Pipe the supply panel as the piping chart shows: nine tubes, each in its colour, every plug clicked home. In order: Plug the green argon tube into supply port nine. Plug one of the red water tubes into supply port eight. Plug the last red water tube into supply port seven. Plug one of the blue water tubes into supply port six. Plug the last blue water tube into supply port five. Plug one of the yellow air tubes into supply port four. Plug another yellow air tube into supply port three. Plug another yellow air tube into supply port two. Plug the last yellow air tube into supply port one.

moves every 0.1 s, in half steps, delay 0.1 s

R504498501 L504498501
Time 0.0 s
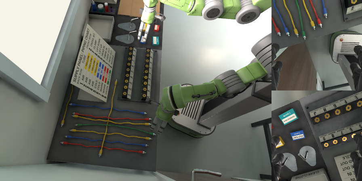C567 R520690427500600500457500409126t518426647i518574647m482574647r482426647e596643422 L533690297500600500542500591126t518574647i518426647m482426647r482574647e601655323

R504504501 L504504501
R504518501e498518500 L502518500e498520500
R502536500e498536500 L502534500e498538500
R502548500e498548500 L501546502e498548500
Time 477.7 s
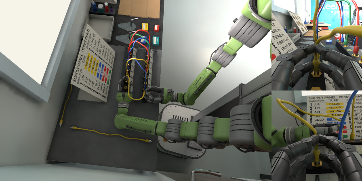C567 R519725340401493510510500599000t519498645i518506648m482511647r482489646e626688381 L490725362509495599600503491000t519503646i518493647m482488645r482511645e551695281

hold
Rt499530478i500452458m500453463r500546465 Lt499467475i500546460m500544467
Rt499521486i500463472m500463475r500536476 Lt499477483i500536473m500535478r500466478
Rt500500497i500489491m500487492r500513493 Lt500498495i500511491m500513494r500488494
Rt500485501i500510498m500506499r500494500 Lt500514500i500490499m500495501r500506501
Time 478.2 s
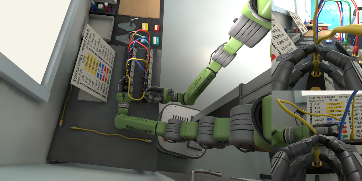C567 R519725340401493510510501599000t518498645i518506648m482511647r482489646e626688381 L490725362509495599600503491000t519504646i518494647m482488645r482511645e551695281

R500498500t500483502i500513499m500509500r500492500 Lt500516501i500486500m500492501r500508501
Rt500485503i500512501m500509501r500492501 Li500484502m500491501r500508501
Rt500494501r500494501 Lt500505501i500491501m500494501
Rt500499500m500502500r500498500 Li500498500m500499500r500502500
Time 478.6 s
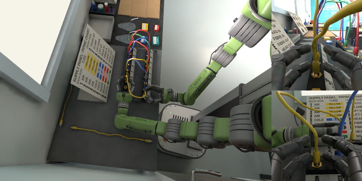C567 R519725340401493510510501599021t519480647i518517646m482519646r482481646e626688381 L490725362509494599600503491022t519520646i518481646m482481647r482519646e551695281

R504500500r500501500 L502500496i500501500
R524502495m500499500 L499498482r500499500
R545504491 L496496459
R560490491501500498500 L491494429494500499500
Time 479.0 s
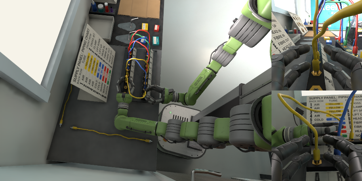C567 R522725339401493511510501599022t519480646i518518646m482520646r482481646e625688382 L490725360509494599600503491022t519519647i518481646m482480647r482520646e551695280

R561468494501502498500 L486492405487498501500
R548438494501504498500e496486550 L482486394480496502500
R528416495499506497500e502494546 L482480394475494502500
R512398497500506500500e506500537 L486466400475490502500
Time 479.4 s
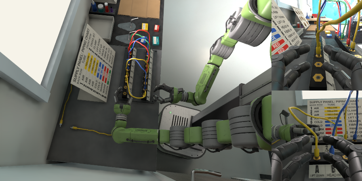C567 R533717338401495512512500599022t519481646i518518646m482519647r482481646e624685391 L486723340507505600600503493022t519519647i518481646m482481647r482519646e555696273

R501392498501506503500e507502525 L488456412476486505500
R487394494503504508500e512514507 L479456432480480507500e520498489
R472398490504502511500e516522487 L464462452482474507500e523498492
R449414482506496511500 L450472479483470508500e517502501
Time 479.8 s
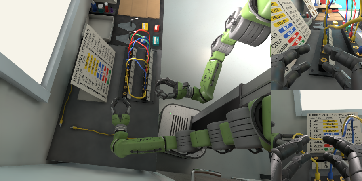C567 R532695337401493514514499599022t519481646i518518646m482519647r482481646e626685397 L482715324494521598600506505022t519519647i518481646m482481647r482519647e562696269

R429430478508492512500 L443478502485466511500
R413446480510486513500 L445476518489466511500
R404454485511480511500 L453474523493466510500
R404458496511474509500 L464470524496468509500
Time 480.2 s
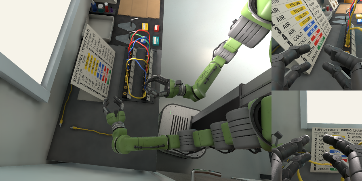C567 R516681333401485507508494599022t519481646i518519646m482519647r482481646e629689387 L470711324470530591595513527022t519519647i518481646m482481647r482519647e565697269

R406460506515468506500 L473468523497470507500
R413462519517466501500 L484466522496472505500
R423460528516464498500 L492468518497474503500
R435456535516464498500 L498468514496478500500
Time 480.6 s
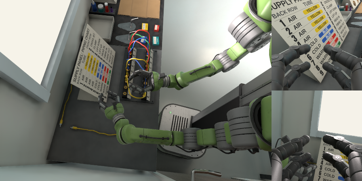C567 R496673334403482485488484598022t519481646i518519646m482519647r482481646e629690374 L463705328451531582587518545022t519519647i518481646m482481647r482519647e569697271

R442454538518464494500e452430464 L505470513496482498500e512498503
R450462541518466488500e440444477 L510470513494484498500e518498503
R457474545519468482500e430464490 L512472514493484495500e512500503
R462484547519470480500 L515474515492486492500
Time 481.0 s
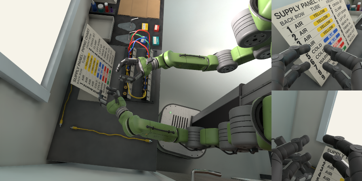C567 R484664341409489459463473589022t519481646i518519646m482519647r482481646e619679366 L464699330442535574581519555022t519519647i518481646m482481647r482519647e573697272

R467488547519472480500e418486513 L519476521493488491500
R473492547519472480500e414492522 L526478526493490491500
R480498548520472478500e416490529 L529482528491490490500
R487504551522474479500e420484535 L533488529489490489500e505494504
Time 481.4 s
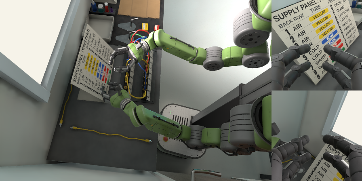C567 R477663351419508441442468575022t519481646i518519646m482519647r482481646e603676368 L468694335438542566577516561022t519519647i518481646m482481647r482519647e575696273

R492510553522474479500 L536490533488490486500
R503516558523474482500 L537494535487490486500
R514516565523474482500 L536494537487490486500
R528524571525474482500 L538498538487490484500
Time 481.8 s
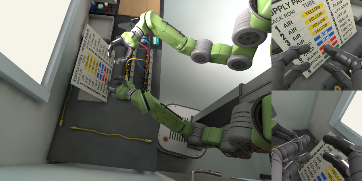C567 R476666362434528430425467558022t519481646i518519646m482519647r482481646e587671376 L475693341438554557574515566022t519519647i518481646m482481647r482519647e576694275

R538526573525476482500 L538498538486492483500
R540524565522478485500 L533498534487492484500
R535518550518482488500 L528500527490494487500
R523510527 L516500513
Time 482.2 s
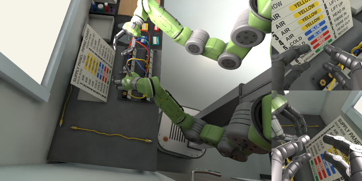C567 R484672377450545426414468539022t519481646i518519646m482519647r482481646e580664384 L481694349441565548571513570022t519519647i518481646m482481647r482519647e573692280

Le499484502
L502498496500500500500
R502500494
hold
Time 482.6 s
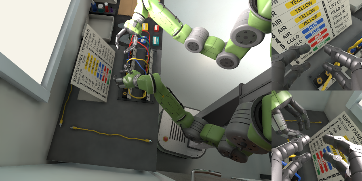C567 R485672379452548427412469536022t519481646i518519646m482519647r482481646e579662386 L483694350442567546570513570022t519519647i518481646m482481647r482519647e573690281

hold
B502499506
B505496516
B509493528
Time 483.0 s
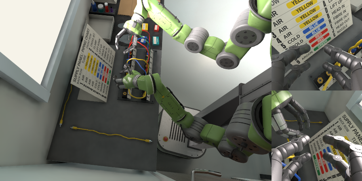C567 R485673378453548426412469535022t519481646i518519646m482519647r482481646e578662386 L482694349442567546570513571022t519519647i518481646m482481647r482519647e573690281

B513490539
L499500502 B516488550
B519485559
B522484567
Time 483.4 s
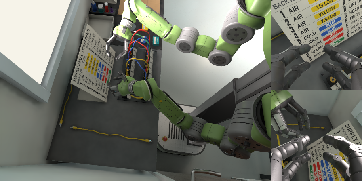C567 R473673367463548421408469524022t519481646i518519646m482519647r482481646e567662386 L474694337436567538561513579022t519519647i518481646m482481647r482519647e572690281

B524483573
B526482577
B527481580
B527481581
